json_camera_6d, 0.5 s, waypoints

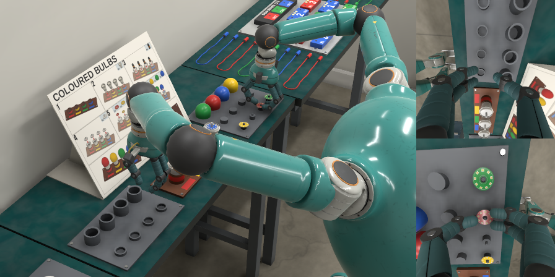R 163 -100 2128, -3 82 57, 88 29 -37, 18, tips 0 -20 130, 12 15 131, -12 15 131. L -147 104 1659, -1 82 57, -88 -28 38, 26, tips 0 22 146, 12 -21 147, -12 -21 146. Base. Camera 1143, 2 -82 -57
{"right": {"position": [0.163, -0.100, 2.128], "rotation": [0.468, -0.491, 0.735, 0.883, 0.288, -0.370], "gripper": 0.018, "thumb": [0.000, -0.020, 0.130], "index": [0.012, 0.015, 0.131], "middle": [-0.012, 0.015, 0.131]}, "left": {"position": [-0.147, 0.104, 1.659], "rotation": [-0.470, 0.494, -0.731, -0.883, -0.275, 0.381], "gripper": 0.026, "thumb": [0.000, 0.022, 0.146], "index": [0.012, -0.021, 0.147], "middle": [-0.012, -0.021, 0.146]}, "base": [0.000, 0.000, 0.000]}

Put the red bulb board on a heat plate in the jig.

{"right": {"position": [0.129, -0.117, 2.056], "rotation": [0.468, -0.490, 0.735, 0.883, 0.289, -0.369], "gripper": 0.004, "thumb": [0.000, -0.017, 0.128], "index": [0.012, 0.012, 0.130], "middle": [-0.012, 0.012, 0.130]}, "left": {"position": [-0.147, 0.104, 1.659], "rotation": [-0.470, 0.494, -0.731, -0.883, -0.275, 0.381], "gripper": 0.026, "thumb": [0.000, 0.022, 0.146], "index": [0.012, -0.022, 0.147], "middle": [-0.012, -0.021, 0.146]}, "base": [0.000, 0.000, 0.000]}
